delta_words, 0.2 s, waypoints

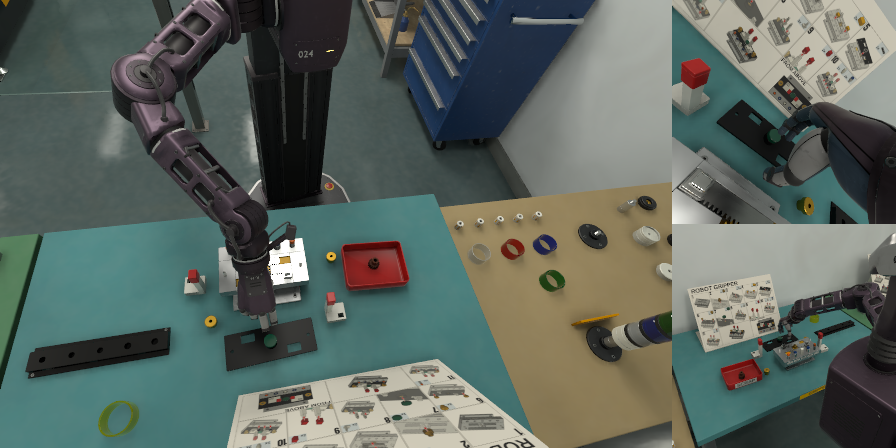R -68 664 201, 0 100 1, 23 1 -97, 46, tips 12 10 105, 20 68 105, 5 69 105, -9 34 55, -18 33 50. Base. Camera 749, 9 85 52, 99 -10 0

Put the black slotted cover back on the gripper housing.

R right 9 down 17 near 45 tipnear 1 cw 2t500499500i500500500m500501500r500500500l500500499 B500500500
